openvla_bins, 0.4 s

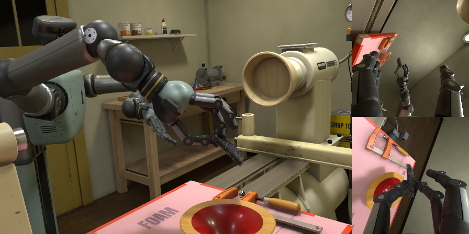R 81 39 690, 78 62 10, 63 -75 -21, 3, tips 0 -12 145, 23 42 147, 0 9 146, -23 42 147. L 6 5 1072, 71 16 -68, 38 -91 18, 126, tips 0 75 145, 23 -74 147, 0 -74 147, -23 -74 147. Camera 1329, -7 -98 -20

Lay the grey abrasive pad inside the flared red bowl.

137 163 68 130 171 144 0 128 128 128 128 128 128 128 128 128 128 128 128 128 128 128 128 128 128 255 128 128 128 128 128 128 128 128 128 128 128 128
